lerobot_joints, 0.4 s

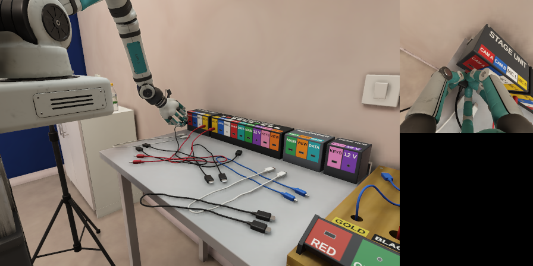R joints -37 56 100 61 -31 79, 657 311 63, 73 -1 -68, -22 -95 -22, 15, tips 0 -13 144, 10 -3 143, 6 10 143, -9 20 145, -19 -11 145. Torso joints 807. Base. Camera -31 -608 350, 62 72 -29, 75 -66 -3
{"j1.pos": -37.1, "j2.pos": 56.0, "j3.pos": 99.8, "j4.pos": 60.6, "j5.pos": -30.9, "j6.pos": 78.6, "grip.pos": 9, "thumb_x.pos": 0.0, "thumb_y.pos": -12.6, "thumb_z.pos": 143.9, "index_x.pos": 10.0, "index_y.pos": -3.2, "index_z.pos": 143.1, "middle_x.pos": 6.3, "middle_y.pos": 10.0, "middle_z.pos": 143.3, "ring_x.pos": -8.5, "ring_y.pos": 19.9, "ring_z.pos": 144.7, "little_x.pos": -18.9, "little_y.pos": -11.0, "little_z.pos": 145.2, "t1.pos": 807.0, "forward.pos": 0.0, "left.pos": 0.0, "turn_left.pos": 0.0}

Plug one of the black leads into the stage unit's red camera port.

{"j1.pos": -36.8, "j2.pos": 55.6, "j3.pos": 100.1, "j4.pos": 60.5, "j5.pos": -30.8, "j6.pos": 78.5, "grip.pos": 1, "thumb_x.pos": 0.0, "thumb_y.pos": -10.6, "thumb_z.pos": 143.3, "index_x.pos": 5.9, "index_y.pos": -1.9, "index_z.pos": 141.4, "middle_x.pos": 4.8, "middle_y.pos": 5.9, "middle_z.pos": 141.1, "ring_x.pos": -8.4, "ring_y.pos": 11.3, "ring_z.pos": 141.6, "little_x.pos": -12.2, "little_y.pos": -3.4, "little_z.pos": 142.0, "t1.pos": 807.1, "forward.pos": 0.2, "left.pos": 0.0, "turn_left.pos": 0.0}
